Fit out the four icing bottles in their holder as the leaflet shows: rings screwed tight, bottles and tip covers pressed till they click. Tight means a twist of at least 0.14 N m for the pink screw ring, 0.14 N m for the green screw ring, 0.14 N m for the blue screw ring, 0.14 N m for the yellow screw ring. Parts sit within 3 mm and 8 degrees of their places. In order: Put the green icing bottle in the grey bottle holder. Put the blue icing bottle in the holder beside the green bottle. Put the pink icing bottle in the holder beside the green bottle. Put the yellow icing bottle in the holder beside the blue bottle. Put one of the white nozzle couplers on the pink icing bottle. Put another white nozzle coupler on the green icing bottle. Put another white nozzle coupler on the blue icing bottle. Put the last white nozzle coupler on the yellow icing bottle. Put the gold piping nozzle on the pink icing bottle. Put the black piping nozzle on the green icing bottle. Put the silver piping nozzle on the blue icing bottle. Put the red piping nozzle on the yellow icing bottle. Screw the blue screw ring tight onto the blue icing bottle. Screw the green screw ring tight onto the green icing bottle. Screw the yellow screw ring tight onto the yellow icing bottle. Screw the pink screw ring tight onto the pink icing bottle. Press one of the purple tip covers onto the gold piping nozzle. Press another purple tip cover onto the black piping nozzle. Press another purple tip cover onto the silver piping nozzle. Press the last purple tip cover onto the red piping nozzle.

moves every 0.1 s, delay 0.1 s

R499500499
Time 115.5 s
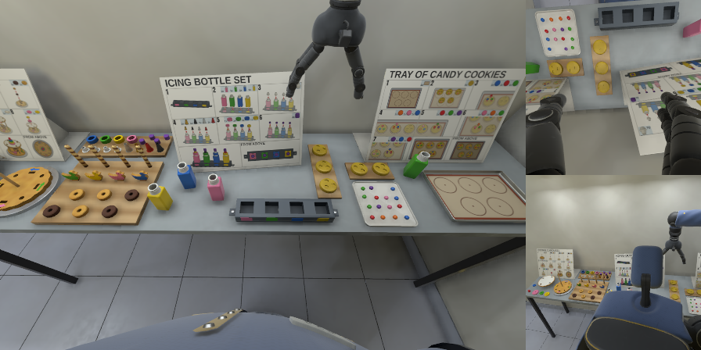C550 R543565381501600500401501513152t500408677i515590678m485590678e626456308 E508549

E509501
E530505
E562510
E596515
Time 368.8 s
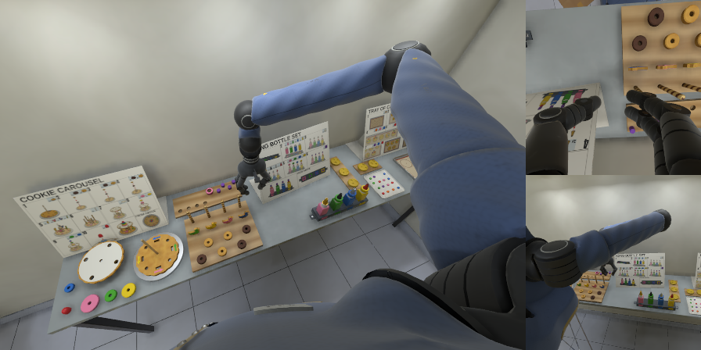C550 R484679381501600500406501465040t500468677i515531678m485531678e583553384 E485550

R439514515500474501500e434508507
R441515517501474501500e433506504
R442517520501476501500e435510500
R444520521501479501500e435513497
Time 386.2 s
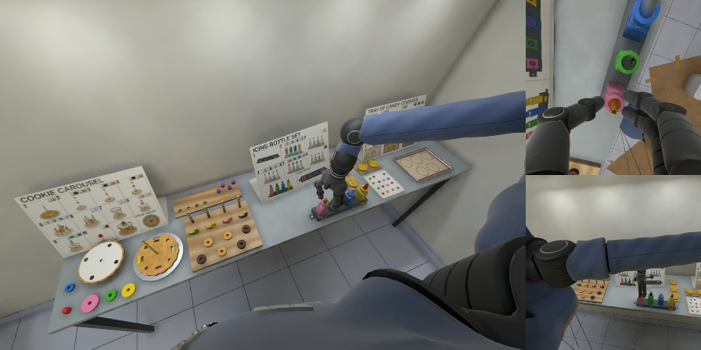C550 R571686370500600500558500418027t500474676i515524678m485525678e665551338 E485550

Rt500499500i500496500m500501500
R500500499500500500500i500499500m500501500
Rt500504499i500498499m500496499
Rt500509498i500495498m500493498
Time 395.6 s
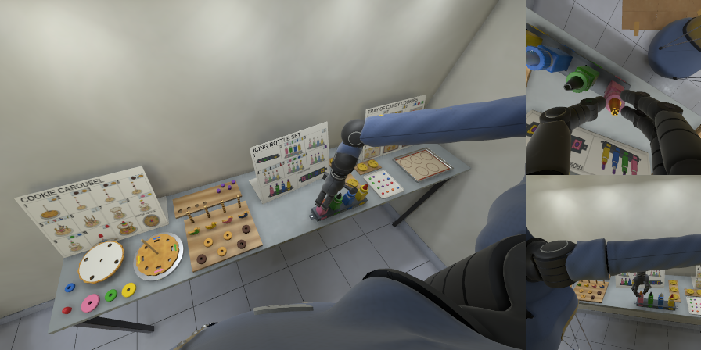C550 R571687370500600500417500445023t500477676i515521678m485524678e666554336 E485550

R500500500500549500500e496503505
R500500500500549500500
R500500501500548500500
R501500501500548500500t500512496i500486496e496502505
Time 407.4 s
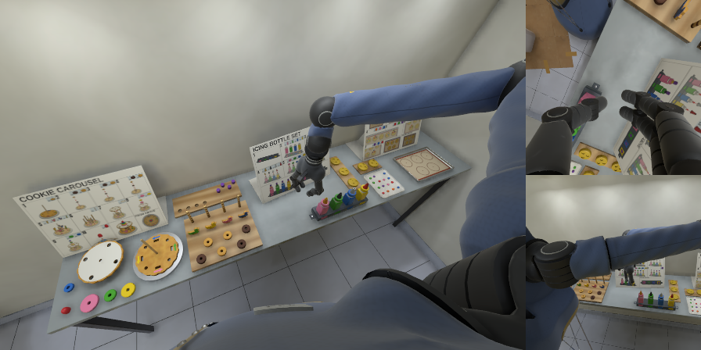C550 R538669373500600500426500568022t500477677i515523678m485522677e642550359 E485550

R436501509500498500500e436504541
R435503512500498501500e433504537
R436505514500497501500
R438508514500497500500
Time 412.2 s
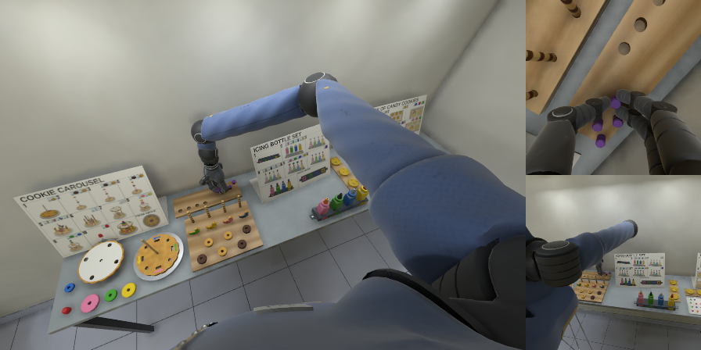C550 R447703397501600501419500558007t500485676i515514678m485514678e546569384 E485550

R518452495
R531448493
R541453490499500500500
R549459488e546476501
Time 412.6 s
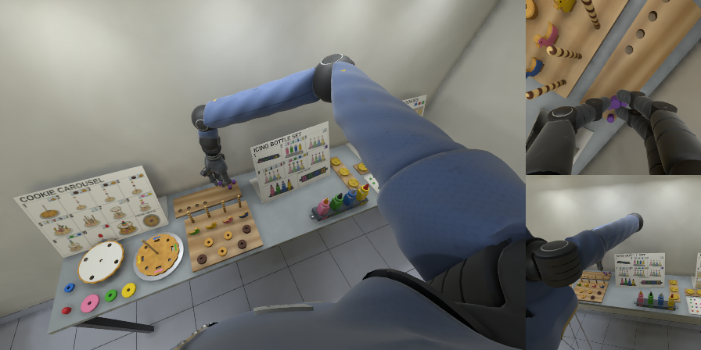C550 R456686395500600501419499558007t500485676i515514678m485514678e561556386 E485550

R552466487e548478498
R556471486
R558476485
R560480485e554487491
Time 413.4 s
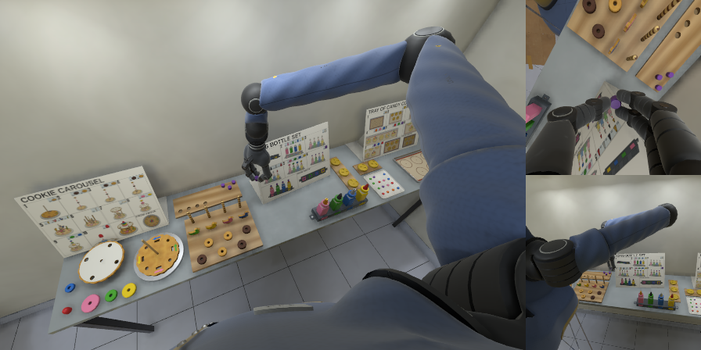C550 R502666385500600501419499558007t500485676i515514678m485514678e611544376 E485550

R562492485e555495475
R563495484e553496472
R562497484
R563499485
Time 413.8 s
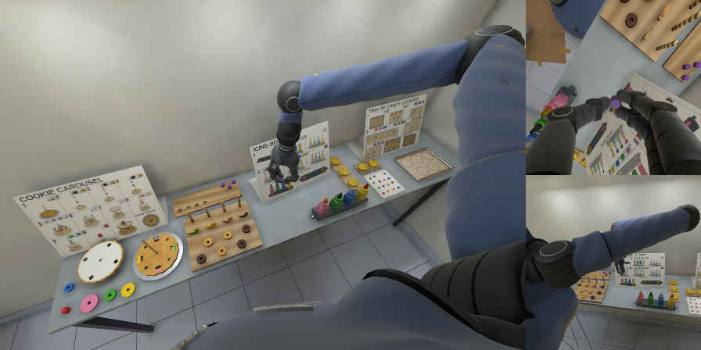C550 R529662378500600501419500558007t500485676i515514678m485514678e636541363 E485550

R562503484
R561507484e548505461
R560511485e544506460
R555517486e537509463
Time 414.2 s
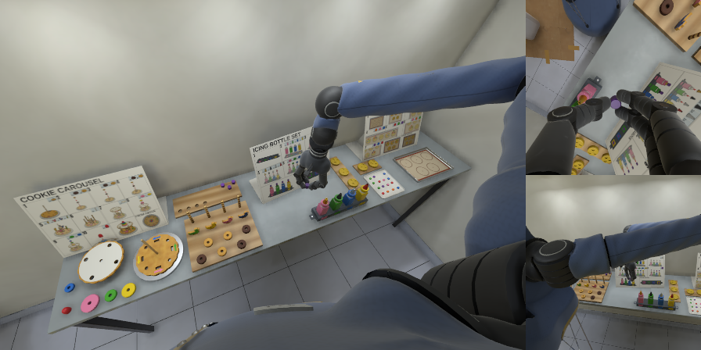C550 R555664373500600500419500558007t500485676i515514678m485514678e658544344 E485550

R548523487e530512468
R531524492e516510483
R514520497
R503511499
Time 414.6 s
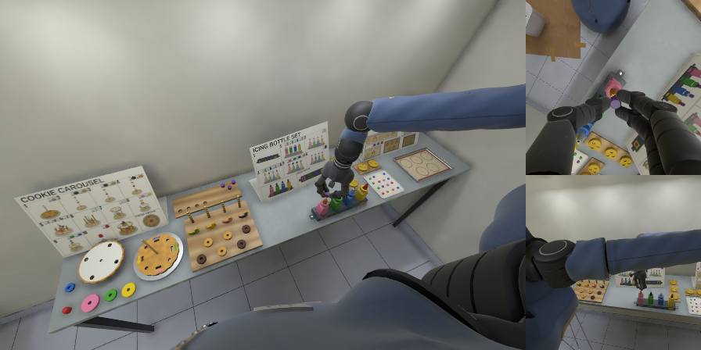C550 R572674369500600500419500558007t500485676i515514678m485514678e668548334 E485550

hold
hold
hold
R499499499
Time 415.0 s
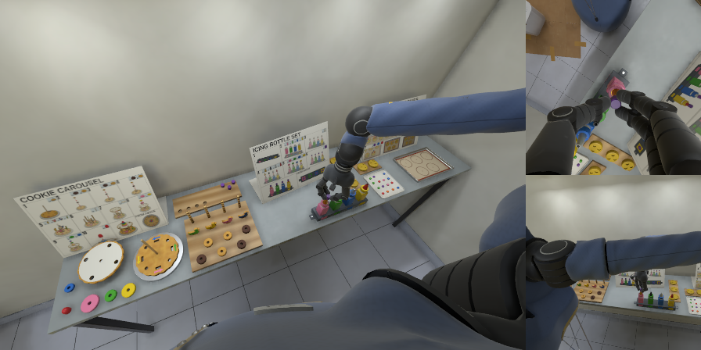C550 R572675369501600500419500558007t500485676i515514678m485514678e668548334 E485550

hold
R497500500
hold
hold
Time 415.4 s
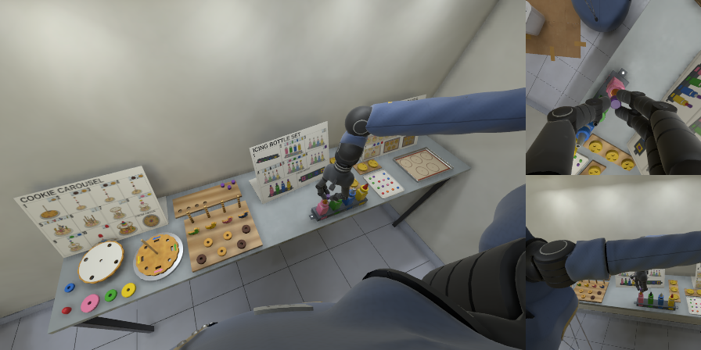C550 R571675369501600500419500558007t500485676i515514678m485514678e667548335 E485550

hold
R500505498t500509497i500492497m500493498
R499511498t500515494i500487495m500489496
R500514499t500518492i500485494m500486495
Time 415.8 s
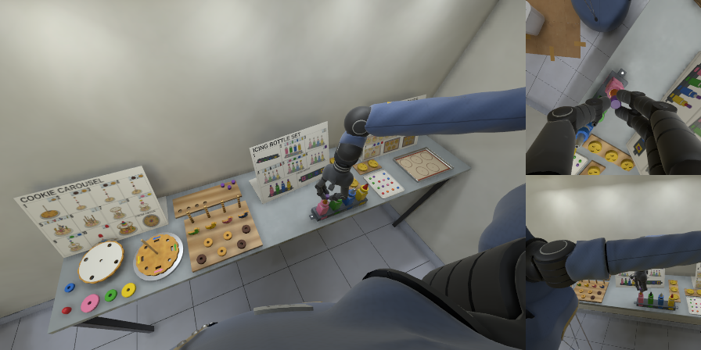C550 R571678369501600500419500558006t500485676i515514678m485514678e667549335 E485550

R500513499
R500510499i500485494
R500509499i500485494
R500509499
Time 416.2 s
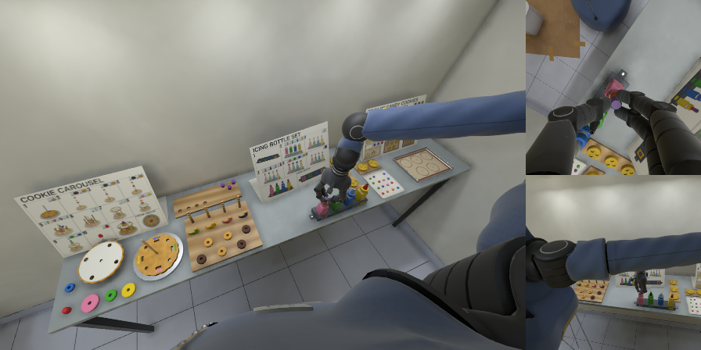C550 R571681369501600500419500558004t500486676i515513677m485512678e666551336 E485550

hold
hold
R501504499
R501501499
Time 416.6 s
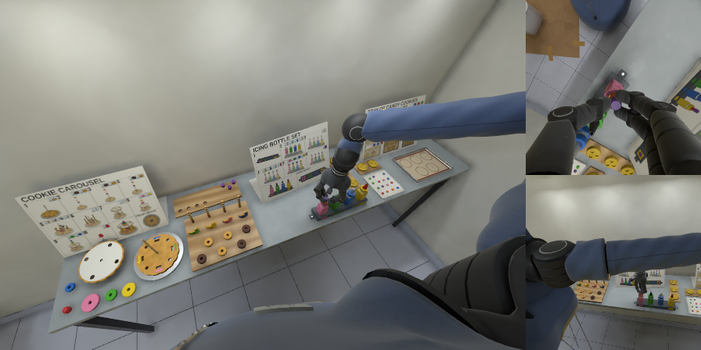C550 R571681370500600500419500558004t500486676i515512677m485512677e666551336 E485550

R500498499
R500496499
R500496498m500486494
hold
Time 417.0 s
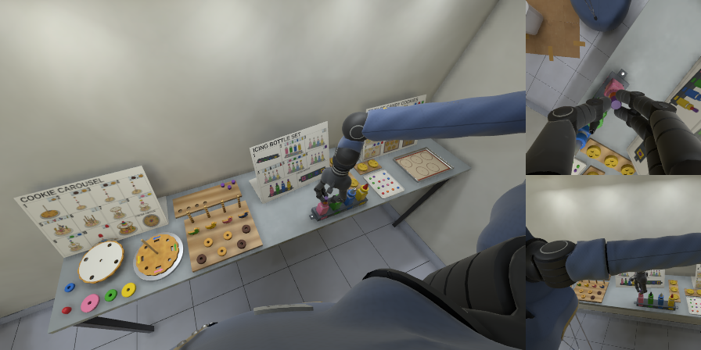C550 R571680369500600500419500558004t500486676i515513678m485512678e667550335 E485550

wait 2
Rt500515493i500488495m500489495
Rt500506497i500497498m500497498
Rt500494500i500506500m500507500
Rt500490501i500509500m500510500
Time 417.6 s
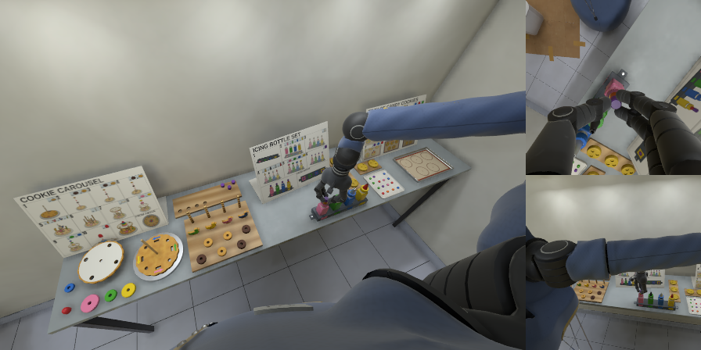C550 R571680369501600500419500558008t500484676i515515678m485514678e667550335 E485550

Rt500490501i500509500m500510500
hold
Rt500498500i500502500m500502500
hold
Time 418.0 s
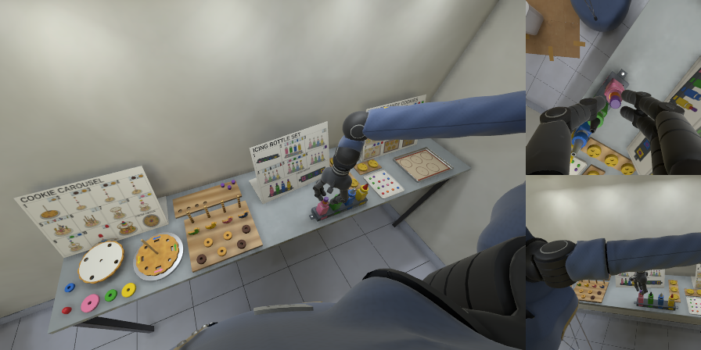C550 R571680369501600500419500558025t500476677i515523678m485523678e667550335 E485550

Rt500501500
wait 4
R501500499
hold
hold
R500499498
hold
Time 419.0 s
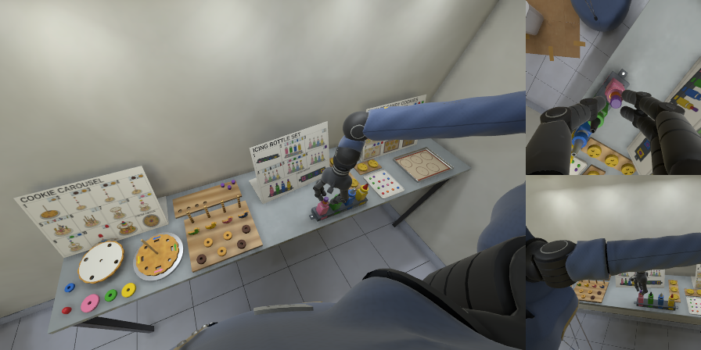C550 R571680369501600500419500558025t500476677i515523678m485523678e667550335 E485550

R500498499
R498491499
R494483499e494493508
R479479502500497500500e482490521
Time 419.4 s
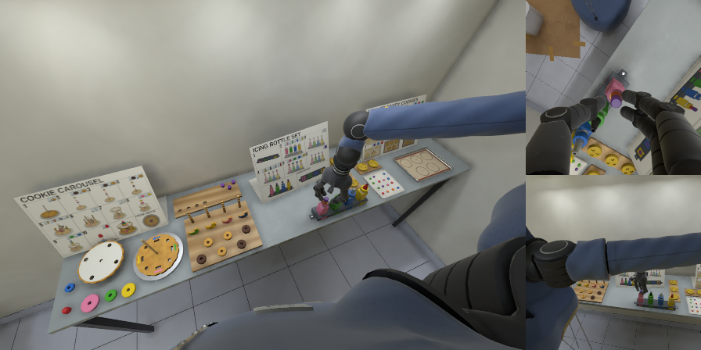C550 R571677369500600500419500558024t500476677i515523678m485523678e667549335 E485550

R461480505500494500500e467490537
R445486506501490499500
R437494507501485499500
R434499506501482499500e436500554
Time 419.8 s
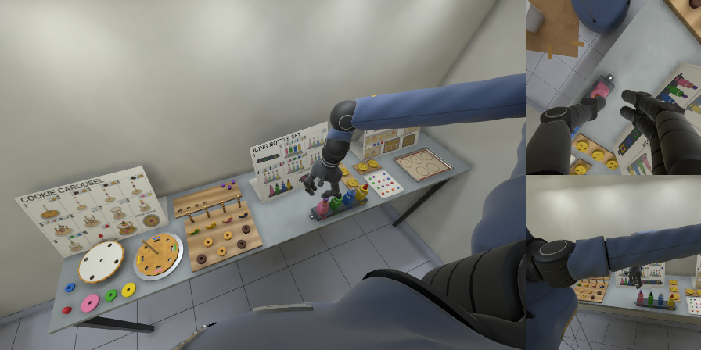C550 R550671372501600501411500546024t500476677i515523678m485523678e651546352 E485550

R436502506502481499500e434500550
R436503506503481500500e434501544
R436505506502481500500
R436506506502481500500
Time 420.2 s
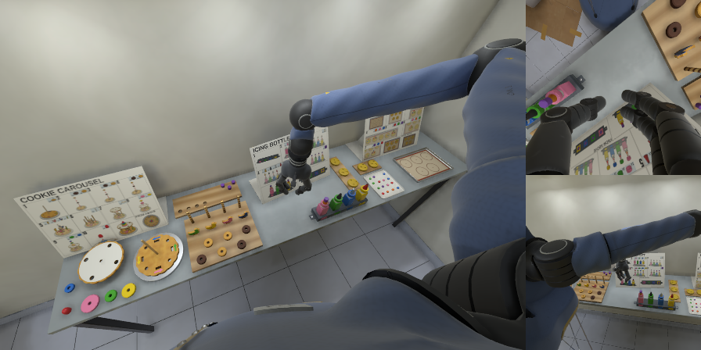C550 R522672374502600504402501519024t500476677i515523678m485523678e623546371 E485550

R437507508502481500500
R437508510502481501500e436507524
R438509513502481501500
R441510516503481501500
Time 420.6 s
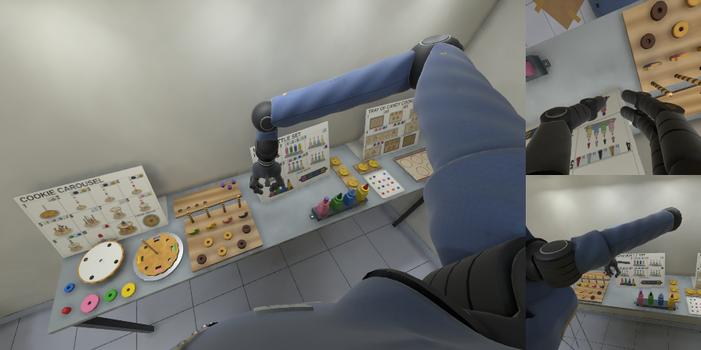C550 R495676379500600506400501491024t500476677i515523678m485523678e597548381 E485550

R443512519503481501500e444509512
R445515524502481502500e447509510
R447517530502480502500e449510507
R452522534503481502500e455517504
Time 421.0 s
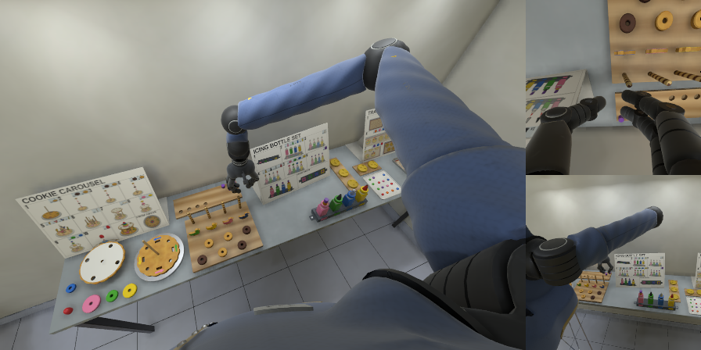C550 R474682387498600508406501467024t500476677i515523678m485523678e574552386 E485550

R456520538503483502500e456515502
R462527537502486502500e458520500
R468531534502490502500e460522499
R481528524e471521498
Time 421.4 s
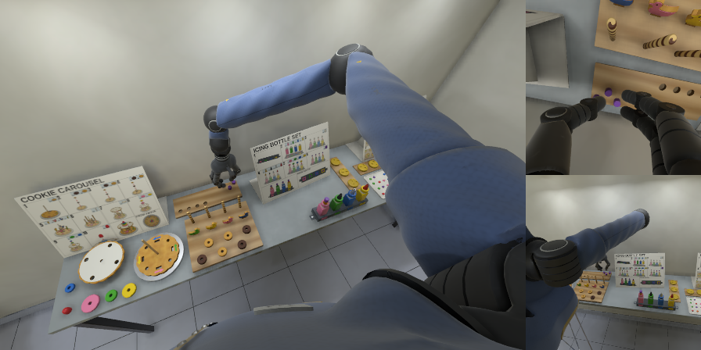C550 R453694404495600508417500445024t500476677i515523678m485523678e556558386 E485550

R493522512e483519498
R501511504501500501500e495513498
hold
hold
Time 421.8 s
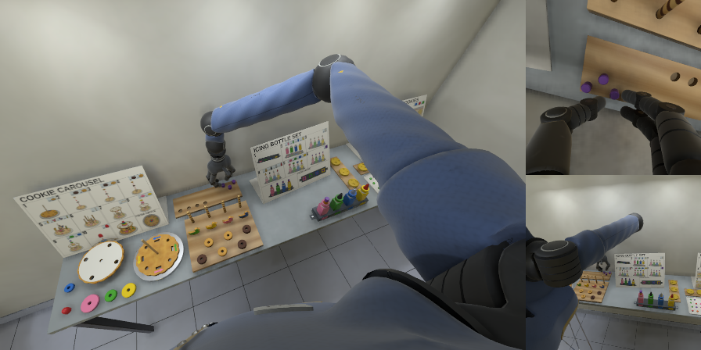C550 R451700407494599509418500443024t500476677i515523678m485523678e553562385 E485550

R501500499
hold
hold
R502499500
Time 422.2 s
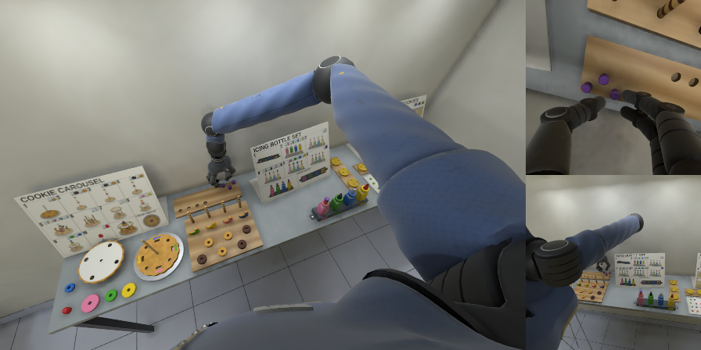C550 R451700407494599509417500444024t500476677i515523678m485523678e554562385 E485550

R503499500
hold
hold
hold
R500504499
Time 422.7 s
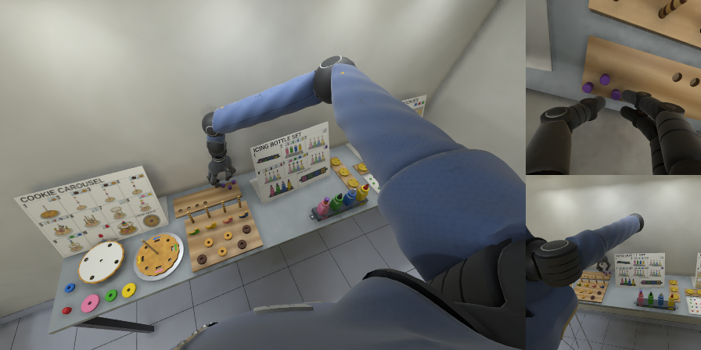C550 R451700407494599509417500444024t500476677i515523678m485523678e554562385 E485550

R500508499
R501512498
R502513499
R502512499
